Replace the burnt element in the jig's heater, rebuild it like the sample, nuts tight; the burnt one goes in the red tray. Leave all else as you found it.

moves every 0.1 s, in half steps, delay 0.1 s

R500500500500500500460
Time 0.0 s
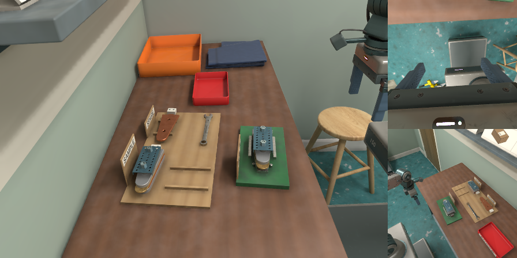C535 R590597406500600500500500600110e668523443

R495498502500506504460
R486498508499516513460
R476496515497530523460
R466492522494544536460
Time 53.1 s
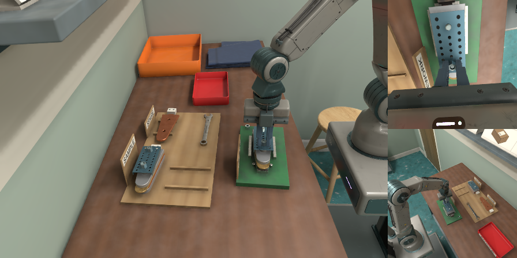C535 R538634423500600500600500494013e606526446

R500500500500386500500
R500500500500386500500
R500500500500386500500e497500512
R502498499500386500500
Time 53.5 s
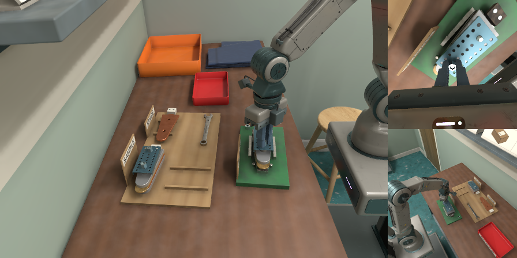C535 R538634423500600500571500571013e606526447

R502498499500386500500
R502498499500386500500
R502498499500388500500
R500498500500388500500
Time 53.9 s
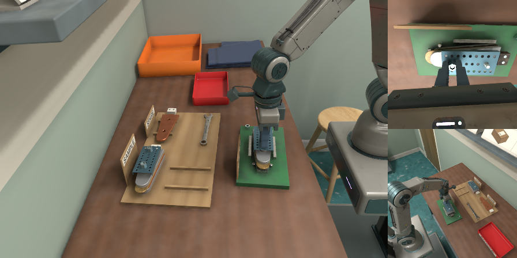C535 R538634423500600501495499600013e606526449

R500498500500386500500
R500498500500386500500
R502498499500388500500e497500517
R502498499498396501500
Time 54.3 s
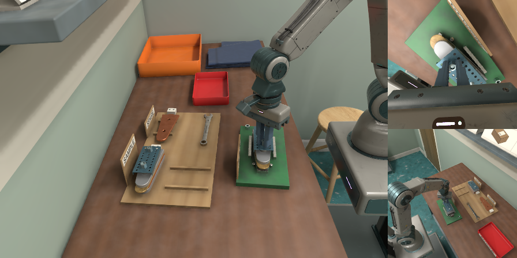C535 R538634423500600500423500564013e605527451

R500498500498408501500
R500498500500424500500
R502498499500434500500
R502498499500420500500
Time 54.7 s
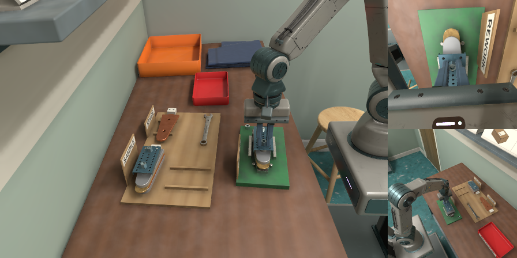C535 R538634423500600500400500505013e604527454

R502498499500400500500
R500498500500388500500
R500498500500386500500
R500498500500386500500
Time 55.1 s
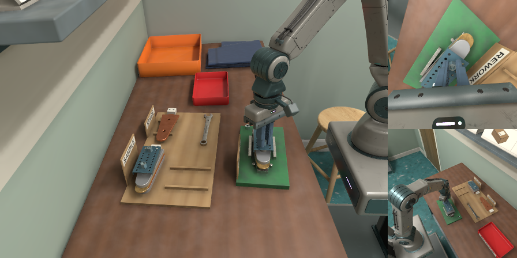C535 R538634423500600500423500437013e603528457

R502498499501388502500e490508535
R502498499500388500500
R500498500500394500500
R500498500500432500500
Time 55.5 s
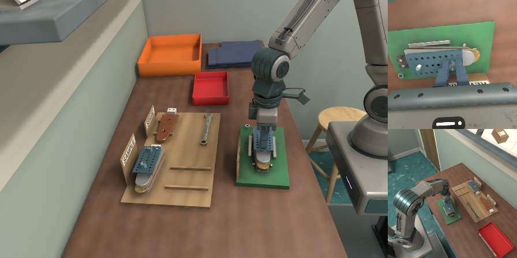C535 R538634423500600501494501400013e600529464

hold
hold
R500498500498500501500
hold
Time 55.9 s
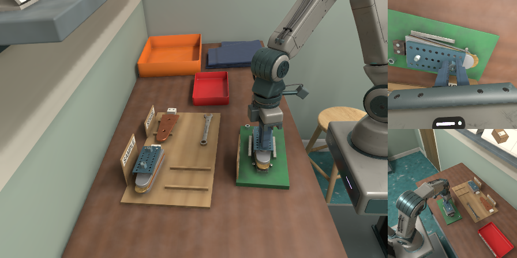C535 R538634423500600500514500401013e598531468

hold
R500498500500500500510
R500498500500500500508
hold
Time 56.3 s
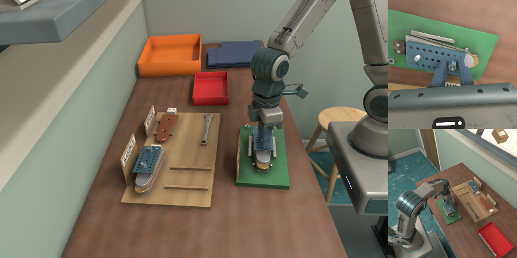C535 R538634423500600501514500401022e598531468

hold
R502502499498508501500
R502502499500546500500
R500500500500588500500
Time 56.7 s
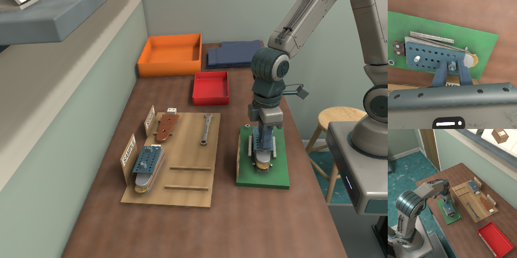C535 R538634423500600500508500400021e599531467

R500498500500610500500
R501498502500614500500
R500500500500614500500
R499500498500612500500
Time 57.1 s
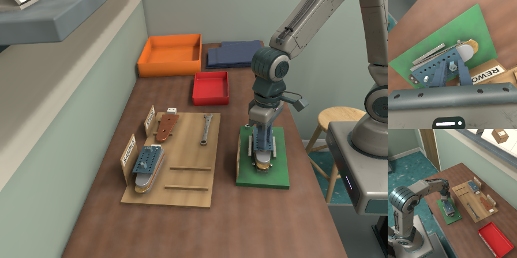C535 R538634423500600500427500432021e603528458

R500500500500612500500
R498500501500614500500
R500500500500614500500
R500500500497614499500
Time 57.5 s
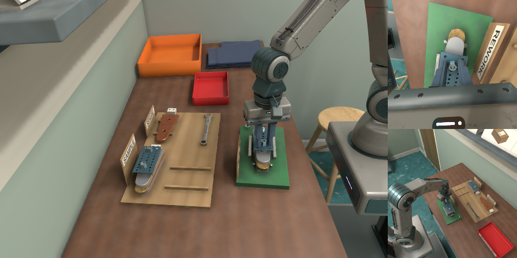C535 R538634422500600500400500508021e604527453

R501500502498612501500
R501500502500612500500
R500500500499614498500
R500500500499614498500
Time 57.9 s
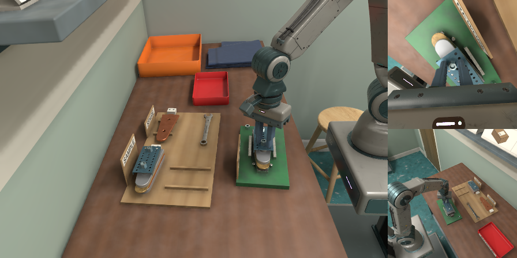C535 R538634423500600500431500572021e605526451

R500500500500614500500
R500498500500614500500
R500500500500614500500
R500500500500612500500
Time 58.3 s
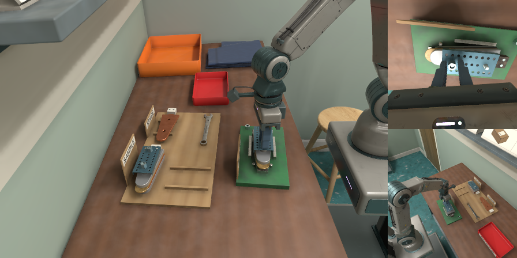C535 R538634423500600500508500600021e606526449

R500500500500612500500
R500500500498614501500
R500500500498614501500
R500500500500614500500
